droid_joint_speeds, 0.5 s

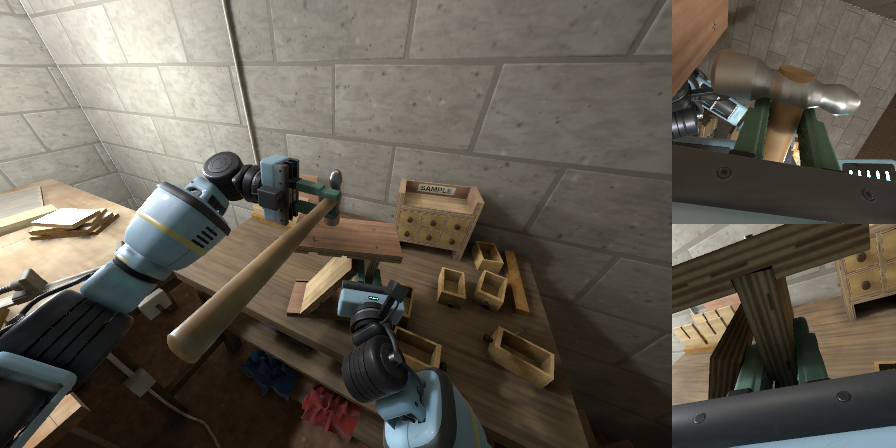R joints 44 10 -44 121 -51 -69 -119, 550 -102 979, 99 -14 -1, -14 -98 -16, 18. L joints 97 16 -47 69 136 -80 -149, 530 -23 1146, -42 -90 -8, 3 -11 99, 25. Torso joints 408. Base. Head -4 35. Camera 202 -7 1332, 82 -6 -57, -7 -100 0

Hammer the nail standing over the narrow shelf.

[-0.01, 0.01, 0.01, 0.01, 0.01, 0.01, 0.02, 1.00, 0.00, 0.00, 0.00, 0.00, 0.00, 0.00, 0.00, 1.00, 0.000, 0.000, 0.000, 0.000, 0.00, 0.00]
